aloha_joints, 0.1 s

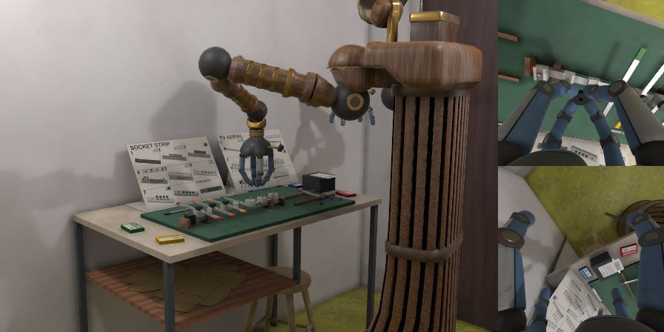R joints 102 116 -95 106 114 -79 -89, 450 -677 318, 0 0 -100, 0 100 0, 195, tips 0 -110 179, 109 0 179, 0 109 179, -109 0 179. L joints 39 107 -109 127 93 -65 40, 522 108 134, 0 0 -100, -71 70 0, 21, tips 0 19 178, 20 0 178, 0 -21 178, -20 0 177. Torso joints 345. Base. Camera -612 1918 573, 53 -83 -17, -84 -54 0
[0.675, 1.867, -1.900, 2.213, 1.621, -1.130, 0.699, 0.11, 0.000, 0.019, 0.178, 0.020, 0.000, 0.178, 0.000, -0.021, 0.178, -0.020, 0.000, 0.177, 1.779, 2.027, -1.652, 1.854, 1.995, -1.375, -1.556, 1.00, 0.000, -0.110, 0.179, 0.109, 0.000, 0.179, 0.000, 0.109, 0.179, -0.109, 0.000, 0.179, 0.345, 0.000, 0.000, 0.000]

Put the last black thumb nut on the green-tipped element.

[0.749, 1.863, -1.909, 2.205, 1.615, -1.128, 0.779, 0.03, 0.000, 0.010, 0.172, 0.005, -0.001, 0.169, -0.001, -0.005, 0.169, -0.006, 0.001, 0.169, 1.778, 2.026, -1.653, 1.853, 1.993, -1.374, -1.556, 1.00, 0.000, -0.110, 0.179, 0.109, 0.000, 0.179, 0.000, 0.109, 0.179, -0.109, 0.000, 0.179, 0.345, 0.000, 0.000, 0.000]
